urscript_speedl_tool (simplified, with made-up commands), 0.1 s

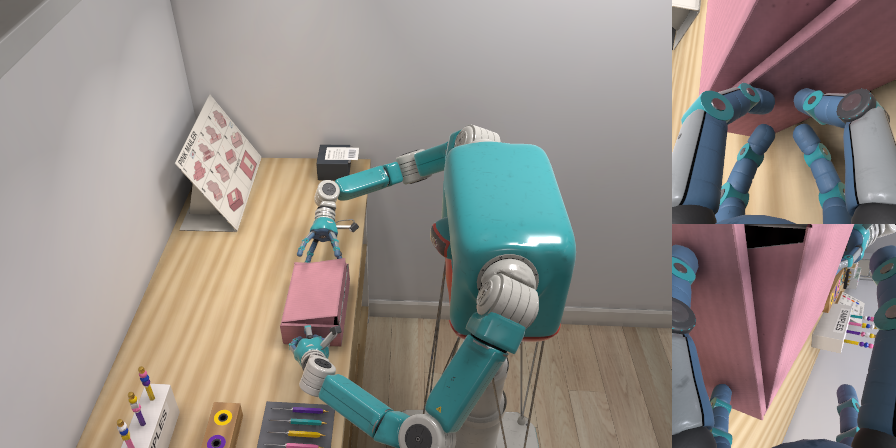R -104 1251 1341, -9 39 -92, -76 -62 -19, 126, tips 0 -73 123, 73 0 123, 0 73 123, -73 0 123. L -137 1296 1097, -17 43 89, 99 6 16, 24, tips 0 19 123, 18 0 123, 0 -19 123, -19 0 123. Base. Camera 2196, -3 64 77, 100 5 0

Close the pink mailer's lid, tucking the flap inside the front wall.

right: speedl(in_tool([0.000, -0.016, 0.001, -0.05, -0.04, -0.14]), a=5)
right: rq_move(17)
right: set_thumb([0.000, 0.000, 0.000])
right: set_index([0.000, 0.000, 0.000])
right: set_middle([0.000, 0.000, 0.000])
right: set_ring([0.000, 0.000, 0.000])
left: speedl(in_tool([-0.006, 0.002, 0.003, 0.01, 0.02, 0.09]), a=5)
left: rq_move(205)
left: set_thumb([0.000, 0.000, 0.000])
left: set_index([0.000, 0.000, 0.000])
left: set_middle([0.000, 0.000, 0.000])
left: set_ring([0.000, 0.000, 0.000])
set_base([0.000, 0.000, 0.00])
